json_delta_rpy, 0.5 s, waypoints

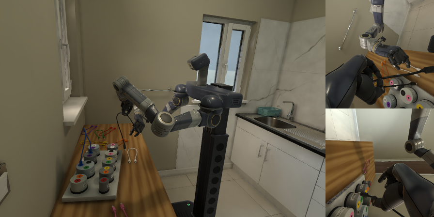R 455 -50 1028, 61 43 -66, -41 89 20, 24, tips 15 20 124, 15 74 125, 6 44 74, -10 40 66, -22 39 59. L 509 -11 1170, 21 -15 -97, 58 82 0, 0, tips 18 -40 107, 19 -53 109, 7 -45 63, -10 -43 56, -22 -42 51. Base. Camera 604 1044 1504, -28 -92 -26, -96 28 6

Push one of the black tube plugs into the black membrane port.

{"right": {"position": {"x": 60.8, "y": 30.0, "z": -36.5}, "rotation": {"roll": 2.6, "pitch": -3.3, "yaw": -0.9}, "thumb": {"thumb_x": 0.1, "thumb_y": -0.3, "thumb_z": 0.0}, "index": {"index_x": -0.1, "index_y": 0.0, "index_z": 0.0}, "middle": {"middle_x": 0.0, "middle_y": -0.3, "middle_z": -0.5}, "ring": {"ring_x": -0.1, "ring_y": 0.1, "ring_z": -0.6}, "little": {"little_x": 0.6, "little_y": 0.0, "little_z": -0.5}}, "left": {"position": {"x": 0.3, "y": 0.4, "z": -0.1}, "grip": 0.01, "thumb": {"thumb_x": 4.1, "thumb_y": -25.5, "thumb_z": -20.4}, "index": {"index_x": 5.9, "index_y": 25.2, "index_z": -21.3}, "middle": {"middle_x": 0.0, "middle_y": 0.0, "middle_z": -0.1}, "ring": {"ring_x": 0.0, "ring_y": 0.4, "ring_z": 0.1}, "little": {"little_x": 0.5, "little_y": 0.2, "little_z": 0.1}}, "base": {"forward": 0.0, "left": -0.2, "turn_left": 0.0}}
